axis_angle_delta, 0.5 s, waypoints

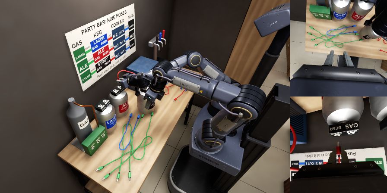R 700 117 1060, 88 -16 -45, 18 98 0, 14. L 388 281 1148, 26 1 -97, 3 -100 0, 31. Base. Camera 106 814 1759, 36 -64 -68, -86 -50 1

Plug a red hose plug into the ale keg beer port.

right position: 0.1 -0.1 -1.1; gripper: 0.0
left position: 0.0 0.0 0.0; rotation: 1.00 -0.02 0.02 0.1
base: 0.0 0.0 0.0
